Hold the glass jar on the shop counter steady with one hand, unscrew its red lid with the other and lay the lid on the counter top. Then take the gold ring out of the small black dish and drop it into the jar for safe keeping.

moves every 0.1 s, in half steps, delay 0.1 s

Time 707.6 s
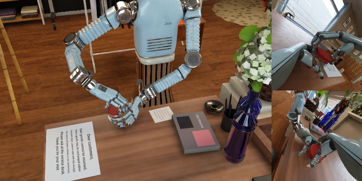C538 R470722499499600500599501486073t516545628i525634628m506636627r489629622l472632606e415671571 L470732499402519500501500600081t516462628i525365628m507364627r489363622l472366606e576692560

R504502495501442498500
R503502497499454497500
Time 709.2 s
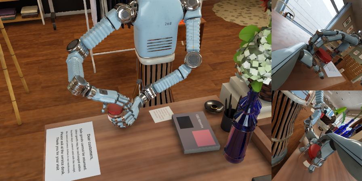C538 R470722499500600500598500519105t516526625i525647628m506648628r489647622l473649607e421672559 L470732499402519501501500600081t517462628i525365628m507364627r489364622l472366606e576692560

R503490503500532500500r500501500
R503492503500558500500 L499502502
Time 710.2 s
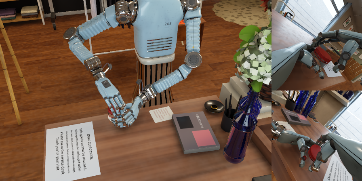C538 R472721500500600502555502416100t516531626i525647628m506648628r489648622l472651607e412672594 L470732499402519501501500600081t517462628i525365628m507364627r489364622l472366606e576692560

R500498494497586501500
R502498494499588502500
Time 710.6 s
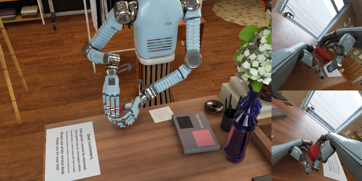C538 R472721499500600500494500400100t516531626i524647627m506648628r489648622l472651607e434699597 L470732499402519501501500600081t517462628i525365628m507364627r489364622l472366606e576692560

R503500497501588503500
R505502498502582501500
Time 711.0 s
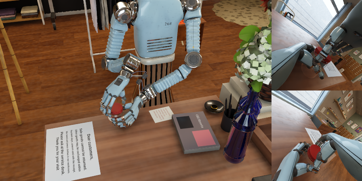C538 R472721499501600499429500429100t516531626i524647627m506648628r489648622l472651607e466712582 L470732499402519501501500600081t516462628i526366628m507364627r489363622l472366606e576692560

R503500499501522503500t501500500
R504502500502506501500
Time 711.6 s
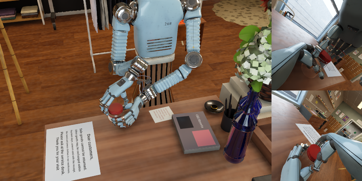C538 R472721499500600500419500441097t515532627i524645627m506646628r489646622l473648608e470712579 L471732499402519501501500600081t516462628i526366628m507364627r490363622l472366606e576692560

Ri500489500m500488500r500488500l500491498
R503502499t501506498i500501500m500489500r500495500l500491499
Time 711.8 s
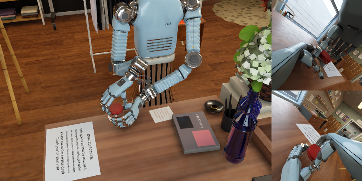C538 R472721499501600500419501441082t515538630i524636627m506637627r489636622l473639607e470712579 L470732499402519501501500600081t516462628i526366628m507364627r490363622l472366606e576692560

Rt500505499m500501500r500495500l500495500
Rt500501500i500498500m500499500l500498500
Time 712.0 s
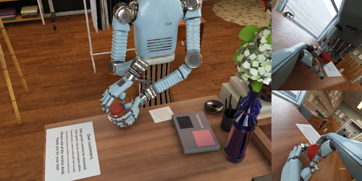C538 R472721499500600500419500441075t516542627i525634627m506633627r489630622l473631606e470712578 L471732499402519501501500600081t516462628i526366628m507364627r490363622l472366606e576692560

Rt500507501i500491500m500495500
Rt500513501i500486500m500490500
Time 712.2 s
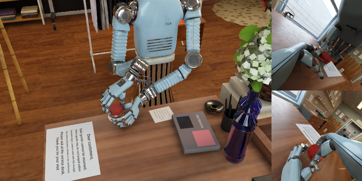C538 R472721499500600500419500441076t516543628i525635627m506635627r489629622l473631606e470712578 L470732499402519501501500600081t516462628i526366628m507364627r490363622l472366606e576692560

Rt501516501i499486501m500490500
R502502501500490500500t501516501i499485501m500489500r500498500l500498500
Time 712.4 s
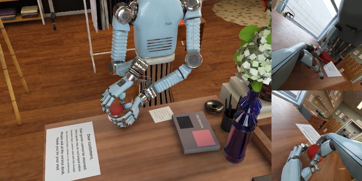C538 R472721499500600500419500441072t516545628i525633627m506634627r489628622l473631606e470712578 L471732499402519501501500600081t516462628i526366628m507364627r490363622l472366606e576692560

R502502501500468500500
R501502503500448500500i499485500r500498500 Lt501486501i498512501r499505501
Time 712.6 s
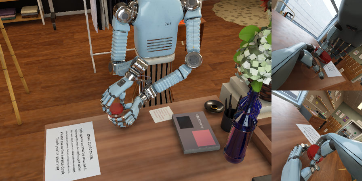C538 R472721499500600500421500439071t516546628i525633627m506634627r489628622l473630606e469712579 L471732499402519501501500600081t516462628i526366628m507364627r489363622l472366606e576692560

R499502502500434500500r500497500
R499502502500426500500
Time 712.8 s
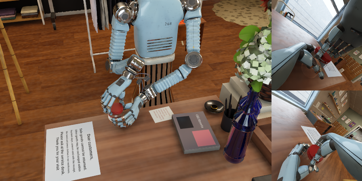C538 R472721499500600500438500421070t516546628i525633627m506634627r489627622l473629606e458710587 L471732499402519501501500600081t516462628i525365628m507364627r489363622l472366606e576692560

R501502503500422500500
R501502503500422500500
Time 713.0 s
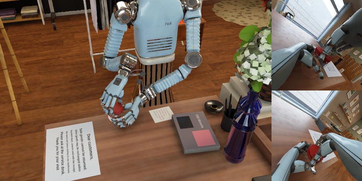C538 R472720499500600501463500407070t516546628i525633627m506633627r489627622l473629606e447706594 L470732499402519501501500600081t516462628i525365628m507364627r489363622l472366606e576692560

R501502503498424499500
R501504503498424499500
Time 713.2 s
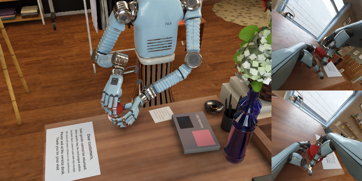C538 R472720499500600501484501401070t516546628i525632627m506633627r489627622l473629606e441703596 L470732499402519501501500600081t516462628i525365628m507364627r489363622l472366606e576692560

R501504503500424500500
R501504503501424498500
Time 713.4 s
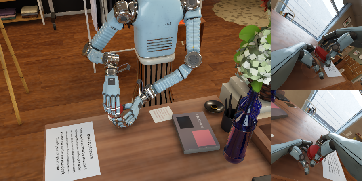C538 R472720499499600500513501401071t516546628i525632627m506633627r488627622l473629606e428694599 L471732499402519501501501600081t516462628i525365628m507364627r489363622l472366606e576692560

R501504503501424498500
R499504502501428498500e435384451
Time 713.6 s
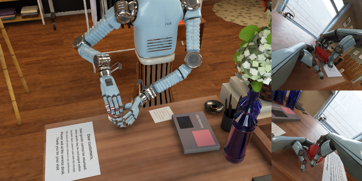C538 R472720499499600501541501409071t516546628i525632627m506633627r488627622l473629606e417681597 L471732499402519501501501600081t516462628i525365628m507364627r489363622l472366606e576692560

R497504501501430498500e467426446
R498504499501430498500
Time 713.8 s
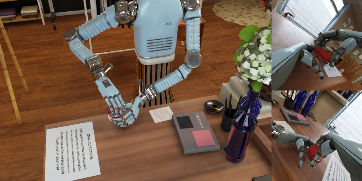C538 R471720500499600501569501427070t516546628i525632627m506633627r488626622l473629606e409665588 L471732499402519501501501600081t516462628i525365628m507364627r489363622l472366606e576692560

R498504499501426498500
R501502498499424497500
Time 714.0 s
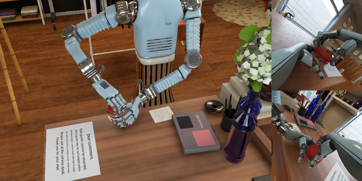C538 R471720499499600501582501442071t516545628i525632627m506633627r488626622l473629606e409665585 L471732499402519500501501600081t516462628i525365628m507364627r489363622l472366606e576693560

R501502498499424497500
R501502498500426500500
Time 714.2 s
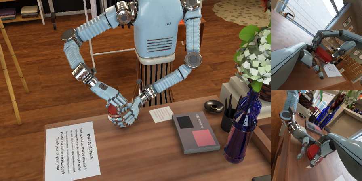C538 R471720499500600500595500468070t516545628i525632627m506633627r488626622l473629606e411667577 L470732499402519500501501600081t516462628i525365628m507364627r489363622l472366606e576693560

R503502499500434500500
R503500499500448500500 L498502499
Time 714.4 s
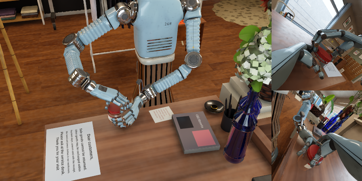C538 R471720499500600500600500501070t516545628i525632627m506633627r489626622l473629606e417669563 L471732499402519500501500600081t516462628i525365628m507364627r489363622l472366606e576693560

R502494501502472501500
R502490501
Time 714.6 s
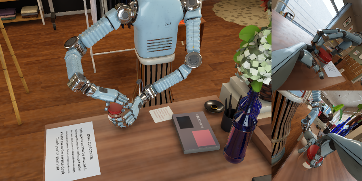C538 R471720499500600499599500515070t516545628i525632627m506633627r489626622l473629606e419669560 L471732499402519501501500600081t516462628i525365628m507364627r489363622l472366606e576693560

R502484501
R502482501
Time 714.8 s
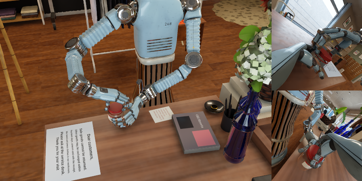C538 R471719499499600500598501519070t516545628i525631627m506632627r489626622l473629606e419669558 L471732499402519501501500600081t517462628i525365628m507364627r489363622l472366606e576693560

hold
hold
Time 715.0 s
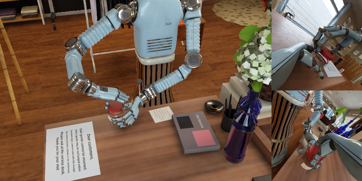C538 R471717499499600500598500519069t516546629i525631627m506632627r489626622l473629606e419668558 L470732499402519501501500600081t517462628i525365628m507364627r489363622l472366606e576692560

R498500499t500515500r500497500l500499500
hold
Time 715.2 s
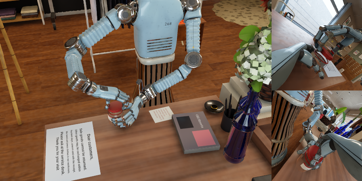C538 R471717499499600500598501519068t516546629i525630627m506631627r489625622l473629606e419668558 L470732499402519501501500600081t517462628i525365628m507364627r489363622l472366606e576692560

R501496498
R509484493t501515500r500501500
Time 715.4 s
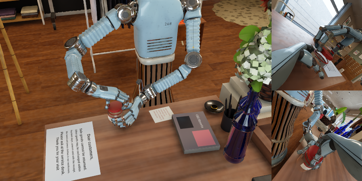C538 R471717499499600500598501519067t516547628i525630627m506631627r488624622l473628606e419668558 L470732499402519501501500600081t517462628i525365628m507364627r489363622l472366606e576692560

R522472483499502497500
R542476465498504499500
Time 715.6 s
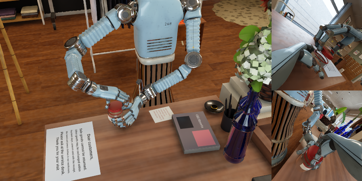C538 R472715498499600500598501519067t516547628i525630627m506631627r488624622l473628606e419667558 L470732499402519501501500600081t517462628i525365628m507364627r489363622l472366606e576692560

R559490448496506499500r500498500
R572502436496510499500
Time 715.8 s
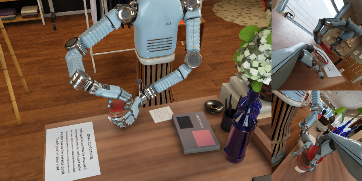C538 R476712495500600500598500517067t516547628i525630627m506631627r488625622l473628606e421668554 L470732499402519501501500600081t517462628i525365628m507364627r489363622l472366606e576692560

R580512433494512500500
R580522433494512500500
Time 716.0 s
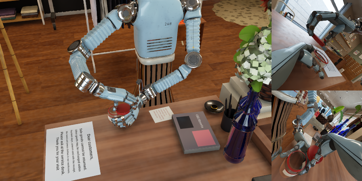C538 R486713486500600498599500513067t516547628i525630627m506631627r488624622l473628606e429671546 L470732499402519501501500600081t517462628i525365628m507364627r489363622l472366606e576692560

R577532434494512500500
R577540436492512499500
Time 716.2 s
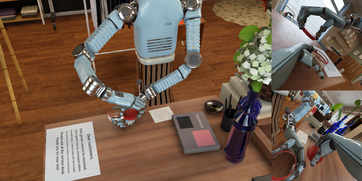C538 R493715480500600497600500510067t516547628i525630627m506631627r488624622l473628606e432672543 L470732499402519501501500600081t517462628i525365628m507364627r489363622l472366606e576692560

R570550442493512497500 Lt500491501i500508501m500505500r500503501
R554568455494510498500 Lt500498500i500502500m500501500r500501500
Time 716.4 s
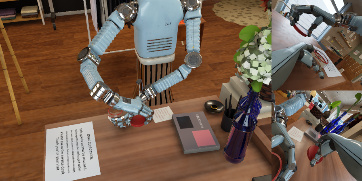C538 R501719473500600495600500505067t516547628i525630627m506631627r488624622l473628606e440674538 L470732499402519501501500600081t517462628i525365628m507364627r489363622l472366606e576692560

R536580469494508500500 Lt500501502i500499500m500499500r500499500l500498500
R518578486 Lt500502500i500497500m500497500r500496500l500496500
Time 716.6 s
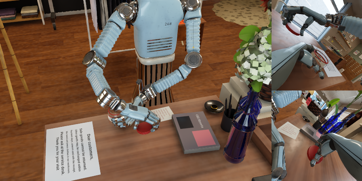C538 R508729467501600493600499501067t516547628i525630627m506631627r488624622l473628606e449678535 L470732499402519501501500600083t517463628i525364628m507363627r489362622l472366606e576692560

R506566496 Lt500505499i500491500m500491500r500491500l500491500
R500548500 Lt500513497i500486500m500485500r500488500l499479496
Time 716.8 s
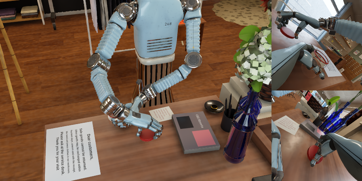C538 R510737465501600492600499500067t516547628i525630627m506631627r488624622l473628606e453681535 L470733499402519501501500600086t517464629i525363628m507361627r489360622l472362606e576693560

R499528502t501509501i499492501m501494500r501500500 Lt500512498i500487499r500491500l500486499
R499512502500502500500t500502500i500498500m500499500r501500500 Lt500507499r500493500l501495500
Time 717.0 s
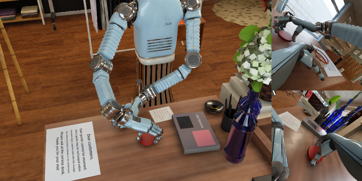C538 R510741465501600491600499500068t516547628i525630627m506631627r488624622l473628606e454681535 L470733499402519501501499600103t517471627i525353628m507351627r489352622l471347604e576692560

Rt500499500i500501500m500501500r500501500l500502500 Lt499501500
Rt500497500i500504500m500504500r499503500l500504500 Lt500499500l501500500
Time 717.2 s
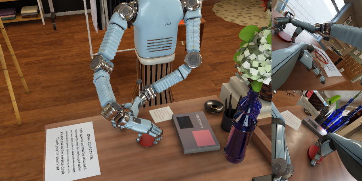C538 R510741465501600491600499499070t516545628i525631627m506632627r489625622l473628606e454682535 L470733499402519501501499600108t517476627i525348627m507348627r489348622l472347605e576692560

Rt500494500i500508500m500506500r499508500l500509500 Ll500499499
Rt501488499i500513500m500512500r500517501l501514501
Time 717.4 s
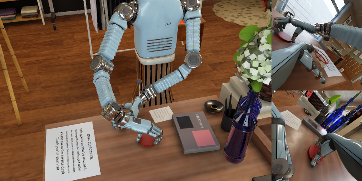C538 R510742465501600491600499499072t515544628i525632627m506634627r488626623l473630606e454682535 L470733499402519501501499600108t516474628i525348627m507348627r489347622l473347605e576692560

Ri500514500m500509500r500517500 Ll500499500
Rt500495499i499511500 Ll500500501
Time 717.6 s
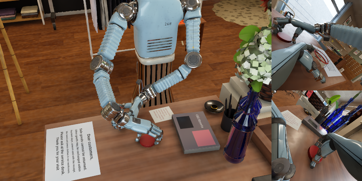C538 R510742465501600491600499499089t516536627i525642627m506642628r488638623l473642607e454682535 L470733499402519501501499600108t517474627i525348627m507348627r489347622l473347605e576692560

Rm500500499r500503499l499503500 Ll499500500
Ri500501500l499503499
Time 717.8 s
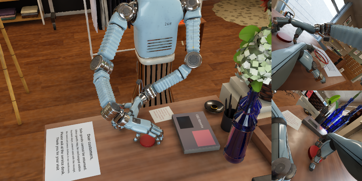C538 R510742465501600491600499499096t516533627i525648627m506644628r488644623l473644607e454682535 L470733499402519501501499600108t517474627i525348627m507348627r489347622l473346604e576692560

Rt500503501i500495501m500499500 Ll500499499
Rt500505502i500492502m500498501
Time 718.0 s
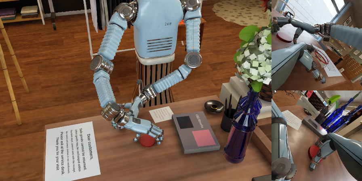C538 R510742465501600491600499499095t516534627i525649627m506644627r488644623l472647606e454682535 L470733499402519501501499600108t517474627i525348627m507348627r489347622l472346604e576692560

Rt500506502i500491502 Ll501500500
R500494500t500507501i500491502m500497501r500496500l500496500 L508498501
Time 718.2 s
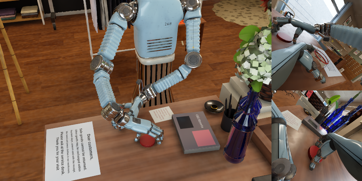C538 R510742465501600491600499499089t516538628i524644628m506642628r488644623l472647606e454682535 L470733499402519501501499600108t517474627i525348627m507348627r489347622l472346604e576692560

R498470499t500512500i500489501m500495500e481486499 L532490500
R503442503498498499500t500513501i500490501m500495500r500496500l500496500 L558482499
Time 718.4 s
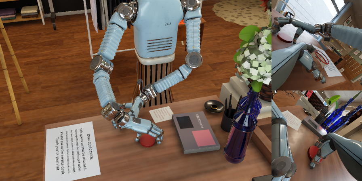C538 R510741465501600492600499499082t516541629i524639629m506641628r488642622l473644606e454682535 L472732499402519501501499600108t517474627i525348627m507348627r489347622l473346604e577692560

R517424511496496499500t500511501i500492501m500495500r500497500l500498500 L582476500
R534422522495494496500t500501499i500499498m500495499r500493500l500493500 L597472504
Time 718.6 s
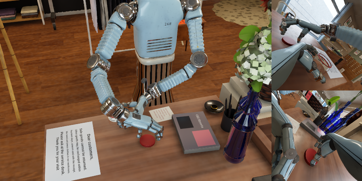C538 R511731466502599490600499500066t516552629i524631630m506637628r488639622l473642606e449679535 L482729499402520501501499600108t517474627i525348627m507347627r489347622l473346604e589690559

R556436537494492493500t500505498i500493497m500489499r500488500l500488500 L602472514500496500500
R574458548493490491500t500507498i500492498m500488500r500488500l500489500 L601474527500492500500
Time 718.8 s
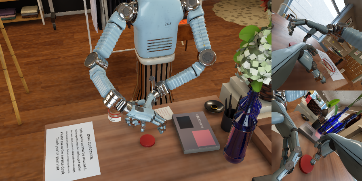C538 R515725468503599488600497503065t516551629i524631629m506634627r488636622l473637607e448678536 L490727499402520500500499600108t517474627i525348627m507347627r489347622l473346604e594689560

R584480554493490491500t500510499i500489499m500488500r500488500l500489500 L597478544499490502500l499500500
R588492556493490491500t500512499i501488500m500488500r500488500l500489500 L591482557499488502500
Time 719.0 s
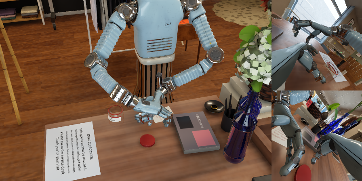C538 R524721474507599485600494506051t516557628i524624627m506625627r488627622l473629606e447680538 L501724503402520496496499600108t517474627i525348627m507347627r489347622l473346604e605686562

R588500556491488490500t500512501i501488500m500488500r500488500l500489500 L589484565499486502500e576490553
R588500556489488489500t500511499i500488500m500488500r500488500l500489500 L587486568499486502500e569488559
